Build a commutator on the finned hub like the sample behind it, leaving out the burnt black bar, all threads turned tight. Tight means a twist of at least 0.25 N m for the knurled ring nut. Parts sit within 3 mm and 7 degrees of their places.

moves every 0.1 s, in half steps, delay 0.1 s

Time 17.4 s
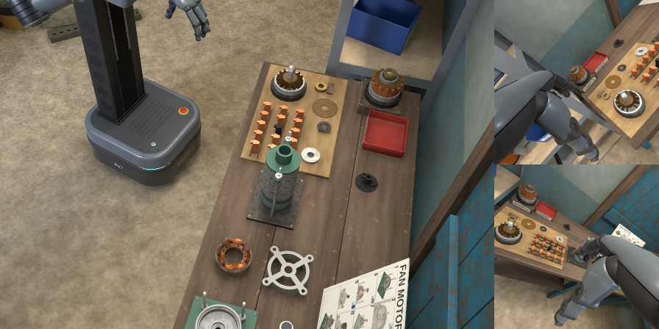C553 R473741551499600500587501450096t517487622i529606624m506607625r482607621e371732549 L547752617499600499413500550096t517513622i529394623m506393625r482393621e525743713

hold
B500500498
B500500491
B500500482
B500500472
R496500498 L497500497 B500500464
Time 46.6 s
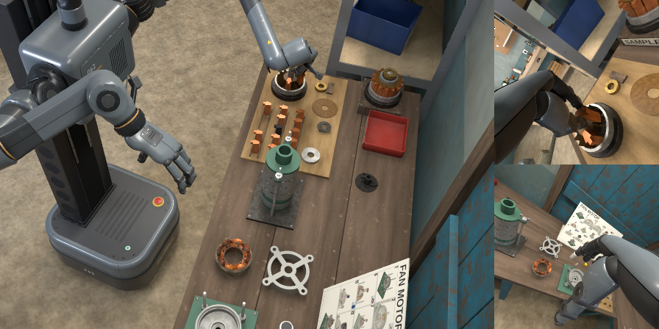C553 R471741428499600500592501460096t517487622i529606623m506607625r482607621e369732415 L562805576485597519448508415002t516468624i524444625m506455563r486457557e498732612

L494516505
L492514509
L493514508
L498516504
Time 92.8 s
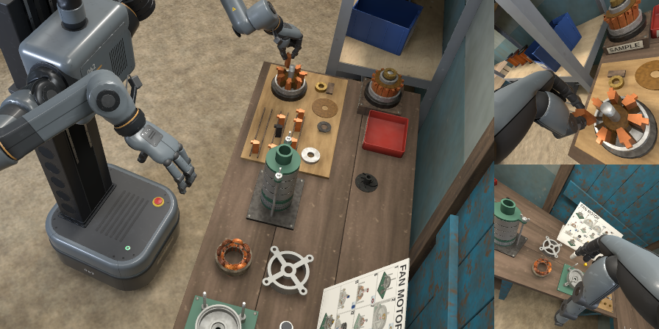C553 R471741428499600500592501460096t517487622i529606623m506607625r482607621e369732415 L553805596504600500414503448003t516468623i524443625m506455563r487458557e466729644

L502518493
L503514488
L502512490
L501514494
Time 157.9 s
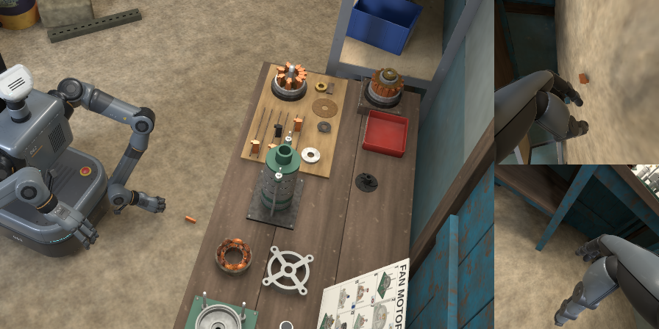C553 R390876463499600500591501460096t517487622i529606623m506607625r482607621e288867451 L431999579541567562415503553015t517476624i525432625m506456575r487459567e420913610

L519502495e499506511 B500500500
L537506488500504500500e497512525
L541508490494526499500e499508547
L535506492489548499500e501498568
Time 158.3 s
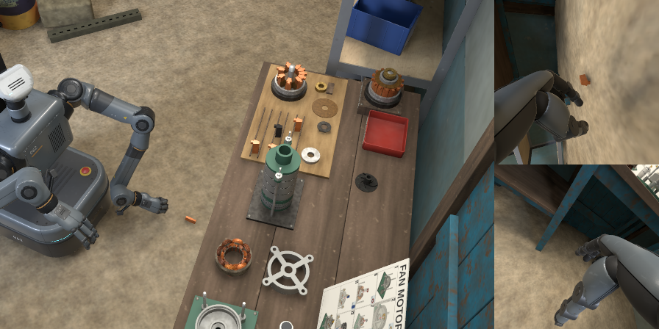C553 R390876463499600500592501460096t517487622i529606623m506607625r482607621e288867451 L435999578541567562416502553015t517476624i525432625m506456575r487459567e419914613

L530506496486560501500e501492584
L530504496486566501500e497486589
L529504497484568503500e492482586
L529504497484568505500e487482580
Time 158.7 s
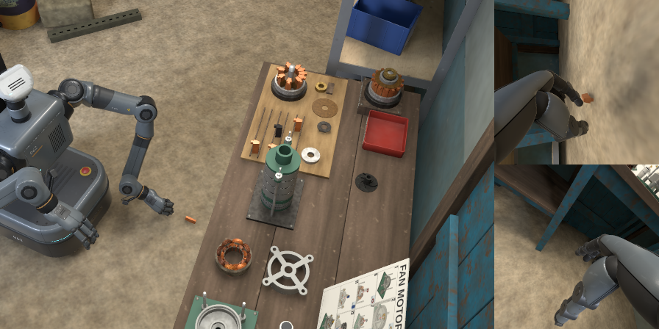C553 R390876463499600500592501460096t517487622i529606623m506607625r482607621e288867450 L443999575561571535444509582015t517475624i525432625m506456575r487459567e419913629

L530504499487568506500e489482563
L532506502488566507500e498478532
L532506502492556509500e503484510
L531506501495542509500e506490495
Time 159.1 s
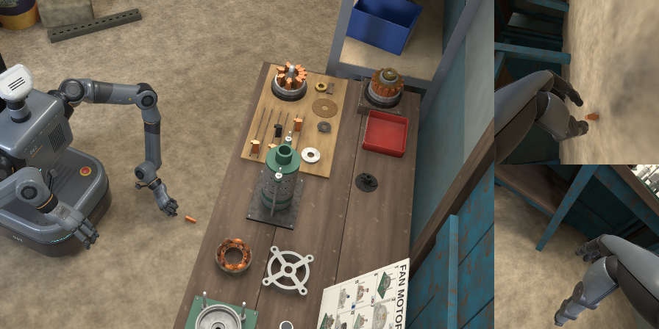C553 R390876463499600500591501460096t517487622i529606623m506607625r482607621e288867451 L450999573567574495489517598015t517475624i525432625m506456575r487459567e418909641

L518504501497524505500e505496491
L507500499e502496496
hold
hold
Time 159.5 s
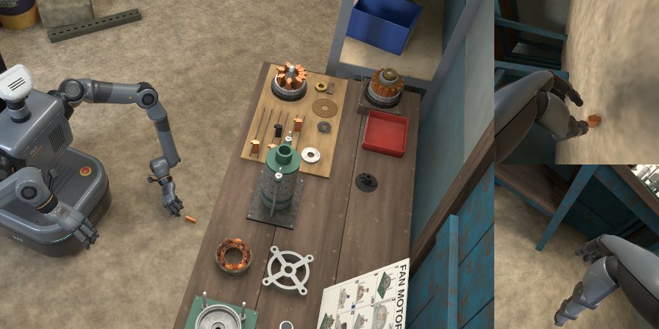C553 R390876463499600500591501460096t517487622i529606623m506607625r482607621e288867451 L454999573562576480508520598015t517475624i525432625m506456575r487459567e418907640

L512512496
L522524490
L527530489
L527530489500502500500
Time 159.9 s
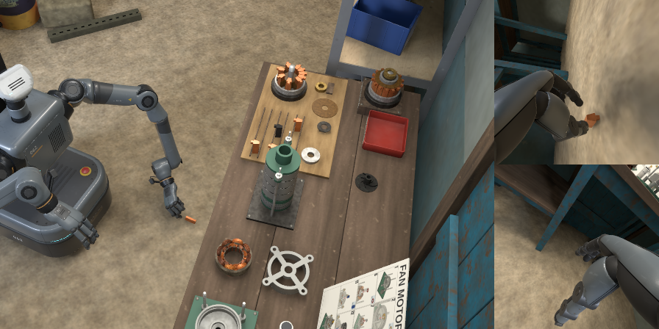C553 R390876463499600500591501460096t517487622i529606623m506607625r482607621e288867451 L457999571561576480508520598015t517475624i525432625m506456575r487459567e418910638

L525528490
L521524494
L510516497
L503506497
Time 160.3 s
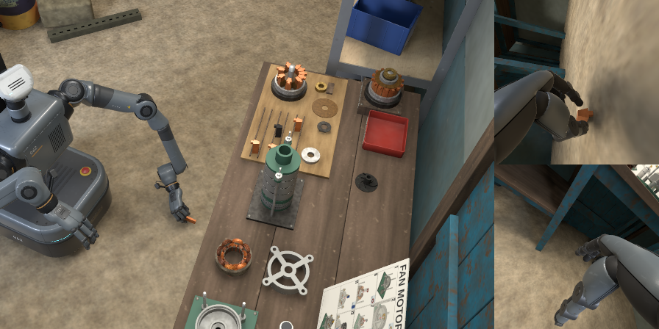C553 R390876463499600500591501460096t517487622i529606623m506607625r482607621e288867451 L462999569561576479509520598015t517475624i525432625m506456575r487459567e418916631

hold
hold
L500498500t500497500i500503500
Lt500495500i500505500
Li500505500
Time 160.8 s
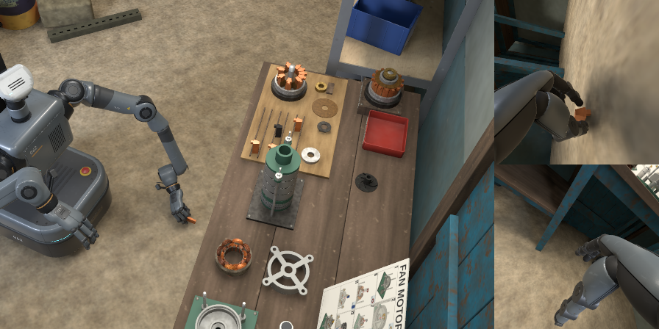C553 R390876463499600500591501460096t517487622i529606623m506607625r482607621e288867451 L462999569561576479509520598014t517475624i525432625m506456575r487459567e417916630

Lt500496500i500506500
Lt500496500i500506500
Lt500496500i500506500
Lt500496500i500506500
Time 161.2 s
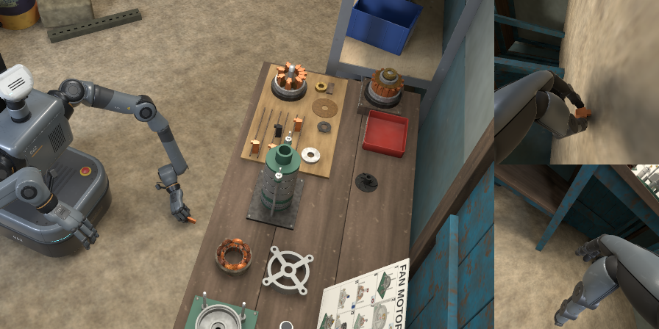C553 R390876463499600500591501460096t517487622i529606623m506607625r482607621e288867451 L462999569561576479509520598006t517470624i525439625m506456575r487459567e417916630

Lt500499499i500502499
Lt501495499i500506498m500500498r500500499
Lt501491497i499509496m500500497r500500497
hold
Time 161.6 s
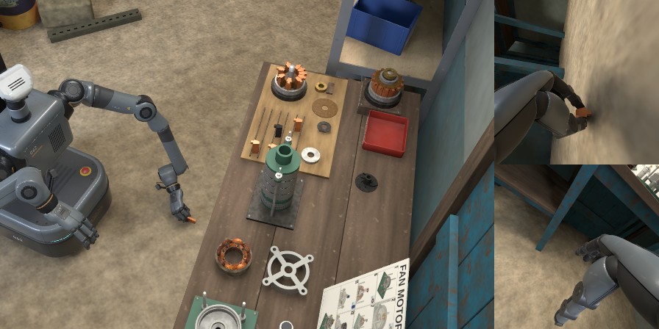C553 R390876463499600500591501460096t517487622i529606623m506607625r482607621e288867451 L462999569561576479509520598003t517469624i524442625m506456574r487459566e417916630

L500500500t501490498i499509497m500500497r500500497
Lm500500497r500500497
Lt502491498m500500497r500500497
Lm500500497r500500497
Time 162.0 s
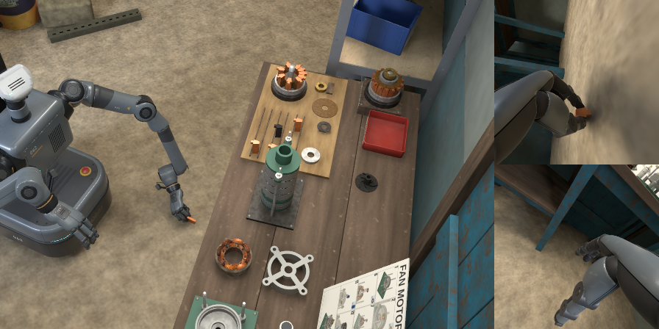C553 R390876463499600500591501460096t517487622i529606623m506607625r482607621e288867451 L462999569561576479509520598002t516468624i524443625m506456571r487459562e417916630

hold
Li499510496m500500497r500500497
L500498500
L502492499m500500497r500499497
L506484498
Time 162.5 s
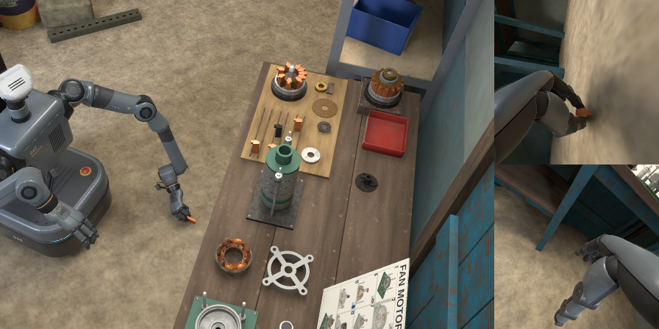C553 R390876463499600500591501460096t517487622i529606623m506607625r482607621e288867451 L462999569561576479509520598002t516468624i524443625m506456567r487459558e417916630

L509480498i499509497m500500497r500499499
L512480498
L512482496
L513482494
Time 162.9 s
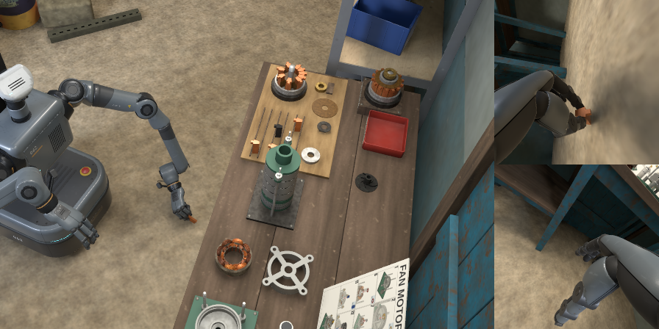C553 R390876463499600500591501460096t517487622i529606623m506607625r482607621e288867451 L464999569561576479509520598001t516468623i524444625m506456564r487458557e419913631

L515484496
L516486495
L519490495
L516492495
